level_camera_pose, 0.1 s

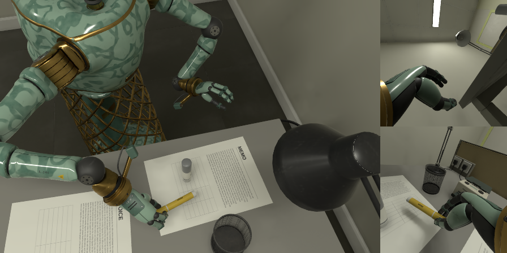R -68 697 220, 34 91 24, 58 -1 -81, 10, tips 13 29 105, 17 51 105, 3 52 105. L 115 746 577, 78 26 -57, -21 97 16, 40, tips 13 -13 104, 18 -65 105, 4 -66 105. Camera 1505, 0 84 55, 100 0 0
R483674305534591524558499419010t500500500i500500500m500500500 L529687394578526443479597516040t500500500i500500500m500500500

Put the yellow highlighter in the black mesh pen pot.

R485662304531593518564494423000t501516493i500491497m501494497
